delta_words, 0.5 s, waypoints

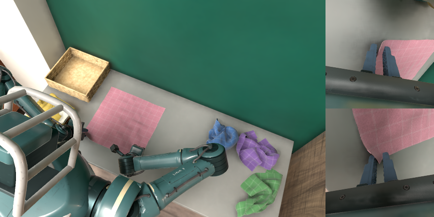R -54 1105 372, 13 89 45, 34 -46 82, 14. L -300 1106 478, 23 88 42, 33 -48 82, 14. Base. Camera 1911, 4 88 48, 100 -5 0

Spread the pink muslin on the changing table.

R left 8 up 12 near 19 tipnear 7 tipleft 3 open 6 L left 9 up 14 near 20 tipnear 8 tipleft 3 open 6
